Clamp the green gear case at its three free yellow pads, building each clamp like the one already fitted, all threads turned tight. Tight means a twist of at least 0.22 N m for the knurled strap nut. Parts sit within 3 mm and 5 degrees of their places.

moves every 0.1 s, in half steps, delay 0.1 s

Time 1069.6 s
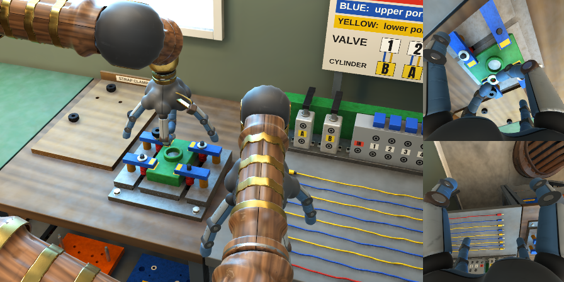C538 R517685413500600500466500594195t500390679i609500679m500609679r391500679e493624312 L468707520500600500492500400021t500520662i621500674m500480663r379500674e463588430

L546504417500488500500
L540516431498490501500
L525526454
L511526478
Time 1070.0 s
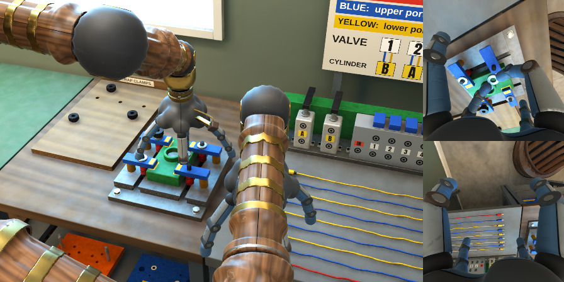C538 R517685413500600500466500594195t500390679i609500679m500609679r391500679e493625312 L478710503499600500500500400021t500520662i621500674m500480663r379500674e459584417

L501518496499500498500
hold
hold
hold
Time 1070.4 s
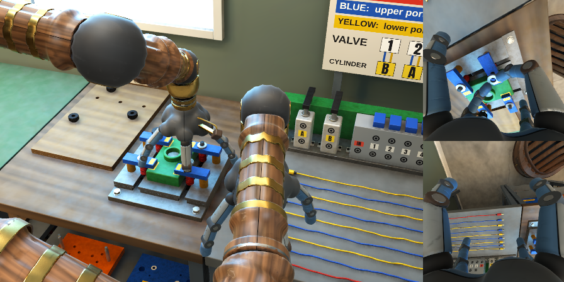C538 R517685413500600500466500594195t500390679i609500679m500609679r391500679e493625313 L479713501500600500501500400021t500520662i621500674m500480663r379500674e458587415

hold
L498500501
hold
L497502503
L495502505
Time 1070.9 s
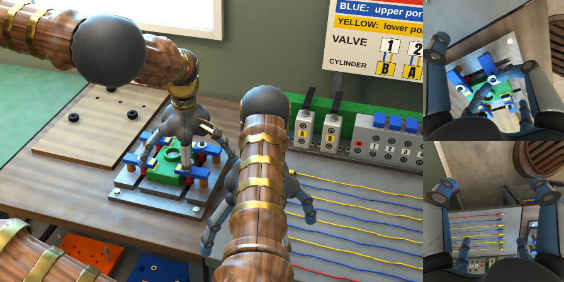C538 R517685413500600500466500594195t500390679i609500679m500609679r391500679e493625312 L479713501500600500500500400021t500520662i621500674m500480663r379500674e458587415

hold
hold
hold
L498502501
L499506502502500501500e502506506
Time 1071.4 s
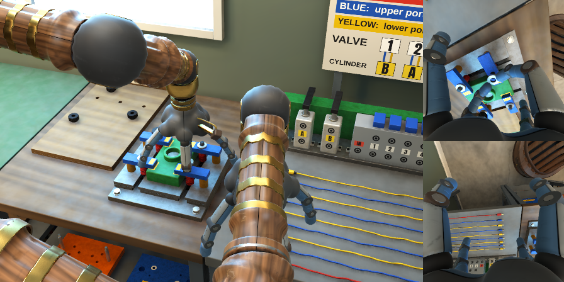C538 R517685413500600500466500594195t500390679i609500679m500609679r391500679e493625312 L479713501500600500501500400021t500520662i621500674m500480663r379500674e458587416

L499510502
L498512501501500502500
L496516501
L496516501
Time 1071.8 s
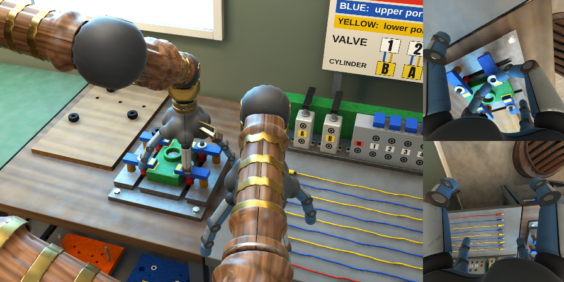C538 R517685413500600500466500594195t500390679i609500679m500609679r391500679e493624312 L479716502499600501500501400021t500520662i621500674m500480663r379500674e458589416

L496514501
L498508501
L498504501
hold
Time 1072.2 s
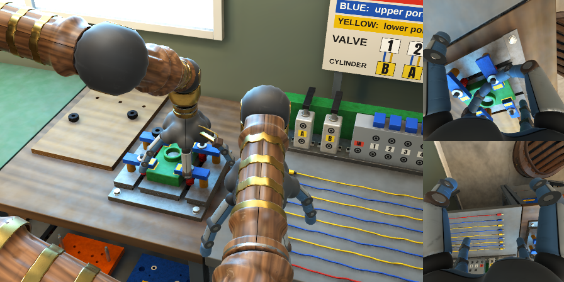C538 R517685413500600500466500594195t500390679i609500679m500609679r391500679e493624312 L479719502498600501501501400021t500521662i621500674m500480663r379500674e458591416

hold
Lt500498499m500504497
Lt500499500m500501499
Lt500501500m500499500
Lt500502500
Lt500503500m500497501
Lt500503500m500497500
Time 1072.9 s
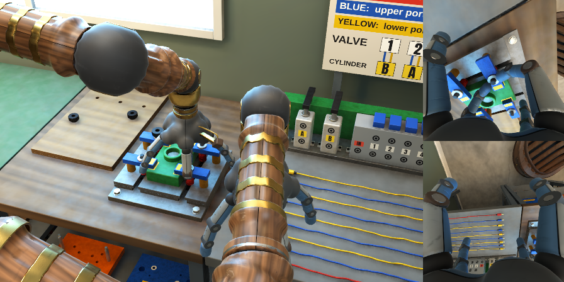C538 R517685413500600500466500594195t500390679i609500679m500609679r391500679e493624312 L479719501499600501500501400023t500521662i621500674m500480663r379500674e458591416

Lt500506500i509500495m500493500r491500495
Li515500491m500493500r483500490
Li518500488m500495500r481500488
Lt500501501i514500490r486500490
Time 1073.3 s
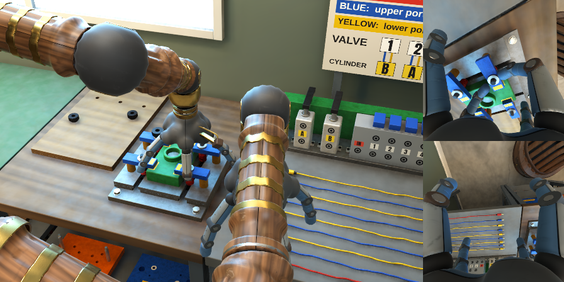C538 R517685413500600500466500594195t500390679i609500679m500609679r391500679e493624312 L479719501499600501500501400035t500527662i629500670m500473663r370500670e458591416

Li510500492r492500493
Li506500495r495500496
L497496503i504500497r497500497
L497484503
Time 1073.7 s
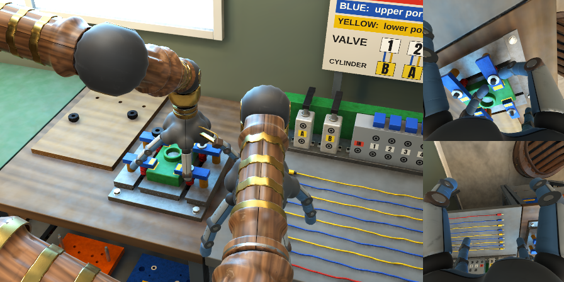C538 R517685413500600500466500594195t500390679i609500679m500609679r391500679e493624312 L479719501499600501500501400038t500529663i644500659m500471663r356500659e458591416

L498470501r499500499
L498450499499500498500e500462494
L496438501
L496448501
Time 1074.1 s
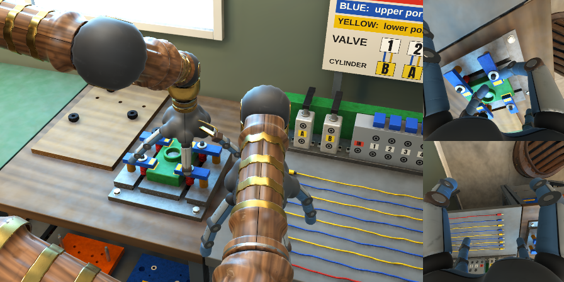C538 R517685413500600500466500594195t500390679i609500679m500609679r391500679e493624312 L479713501499600501500501400038t500529663i646500658m500471663r354500658e458586415

L496468501500500500500
L499484502
hold
hold
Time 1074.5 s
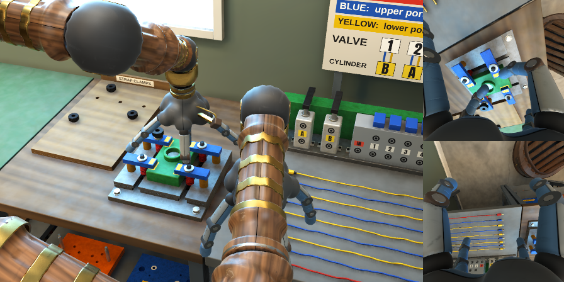C538 R517685413500600500466500594195t500390679i609500679m500609679r391500679e493624312 L479705502500600501500501400038t500529663i646500658m500471663r354500657e457581414

hold
Lt500503503i498500502m500497503r502500502
Lt500521513i490500508m500480513r510500508
Lt500548518i478500515m500450519r523500515
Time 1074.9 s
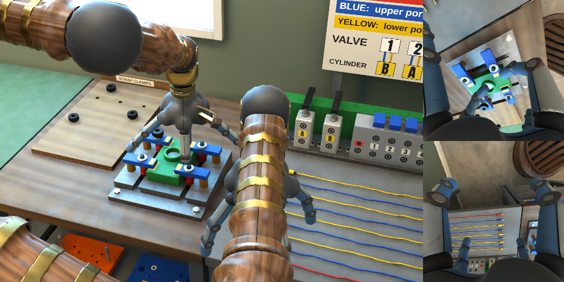C538 R517685413500600500466500594195t500390679i609500679m500609679r391500679e493624312 L479705502500600501500501400042t500531666i645500659m500469665r355500658e457581414

Lt500563513i471500517m500431513r530500518
Lt500555502i475500513m500447503r525500513
Lt500534496m500466496r515500507
hold
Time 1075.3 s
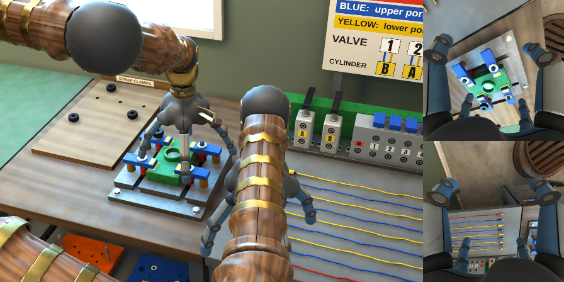C538 R517685413500600500466500594195t500390679i609500679m500609679r391500679e493624312 L479705502500600501500501400181t500601681i614500677m500401682r386500677e457581414

hold
Lt500502499
Lt500500501i499500500
L496490501t500488500i493500500m500505499r506500500
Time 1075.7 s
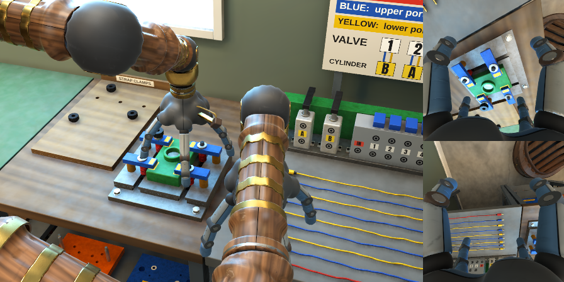C538 R517685413500600500466500594195t500390679i609500679m500609679r391500679e493624312 L479705502500600501500501400196t500611678i611500679m500390679r390500679e457581414

L493476504t500487500i488500499m500511499r512500500
L475470521499498498500t500490499i489500499m500511499r512500499e508484514
L448474545499492498500t500494500i490500500m500511500r511500500e515484533
L428488565500486500500t500495500i488500500m500512500r512500500e523500548
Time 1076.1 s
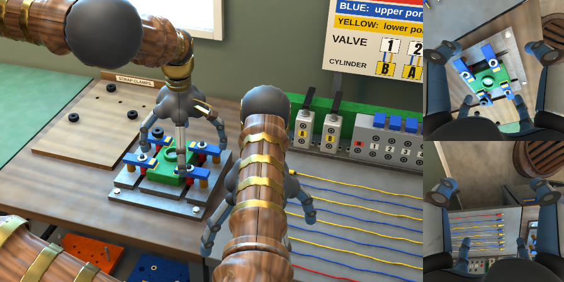C538 R517685413500600500466500594195t500390679i609500679m500609679r391500679e493624312 L475700504500600501502501400175t500597679i597500679m500402679r403500679e457579414

L420506571500482500500t500495500i488500500m500512500r512500500e526520559
L418516574500480500500t500494500i488500500m500512500r512500500e526522566
L416522572500476500500t500493500i488500500m500512500r512500500
L418518572500474500500t500492500i488500500m500512500r512500500
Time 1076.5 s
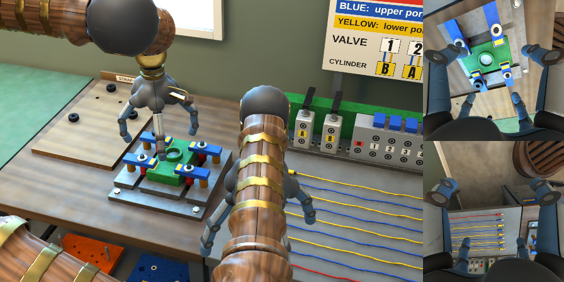C538 R517685413500600500466500594195t500390679i609500679m500609679r391500679e493624313 L458702520500600501516501401153t500589679i583500679m500417679r417500679e462580426

L416520572500474500500t500492500i488500500m500512500r512500500
L416520572500474500500t500491500i488500500m500512500r512500500e518530590
L416522572500472500500t500491500i488500500m500512500r512500500e515526595
L418522572500470500500t500490500i488500500m500512500r512500500
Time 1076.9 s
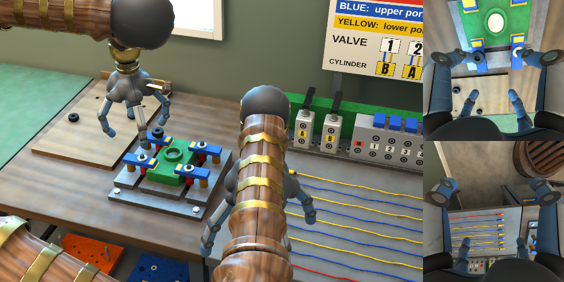C538 R517685413500600500466500594195t500390679i609500679m500609679r391500679e493624312 L440706535500600500535500406127t500578679i568500679m500432679r432500679e467587444

L418522572501470502500t500490500i488500500m500512500r512500500
L416520572501470502500t500489500i488500500m500512500r512500500
L416522572500470500500t500488500i488500500m500512500r512500500e493532605
L418522572502472499500t500488500i488500500m500512500r512500500e487526607
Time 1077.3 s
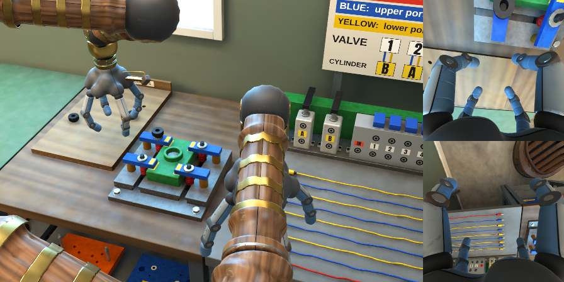C538 R517685413500600500466500594195t500390679i609500679m500609679r391500679e493624312 L422711551500600500556500417099t500565679i553500679m500447679r447500679e467595466

L417522570502472499500t500488500i488500500m500512500r512500500
L417520570500472500500t500488500i488500500m500512500r512500500
L417520570500474500500t500488500i488500500m500512500r512500500
L418520572502476499500t500488500i489500500m500507500r506500500e464526599
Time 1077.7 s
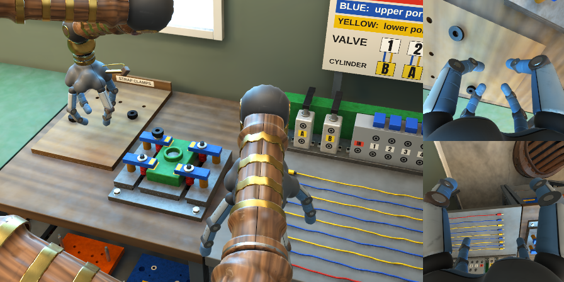C538 R517685413500600500466500594195t500390679i609500679m500609679r391500679e493624312 L404716566500600500572500431069t500549679i539500679m500461679r461500679e463601490

L418520572502478499500t500487500i494500500m500506500r506500500e459524596
L424520566502482499500t500487500i496500500m500504500r504500500e457524586
L434520555502484499500t500497499i493500498m500507498r508500498
L451518540502490501500t500490495i482500492m500519492r519500492
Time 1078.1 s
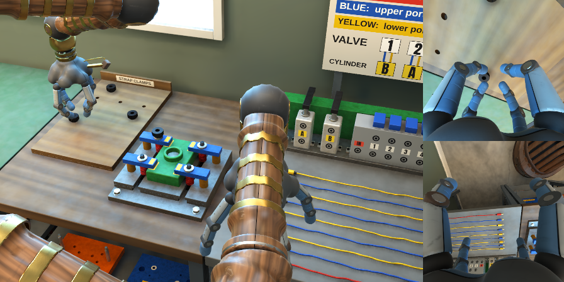C538 R517685414500600500466500594195t500390679i609500679m500609679r391500679e493624312 L387721581500600500582500443045t500533679i531500679m500469679r469500679e454607512

L469514523502494501500t500497499i497500499m500503499r503500499
L484510508t500491497i493500496m500508496r507500496
Lt500504503i510500504m500490504r490500504
L499498498t500503502
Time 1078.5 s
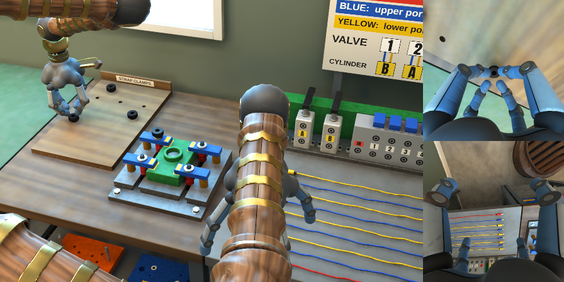C538 R517685414500600500466500594195t500390679i609500679m500609679r391500679e493624312 L381725586500600500585500447028t500526676i521500675m500479675r479500675e448611519

hold
hold
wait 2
L499496498
hold
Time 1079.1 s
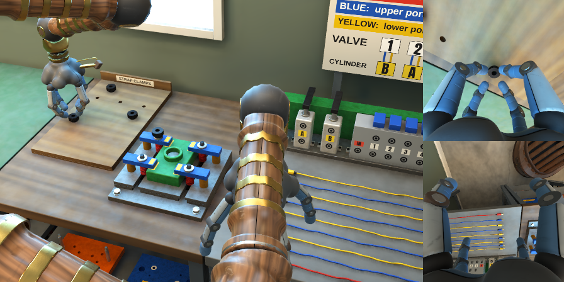C538 R517685414500600500466500594195t500390679i609500679m500609679r391500679e493624312 L381724586500600501585501447041t500530678i530500679m500470679r470500679e448611519

hold
hold
L499508496498500499500
L498516494
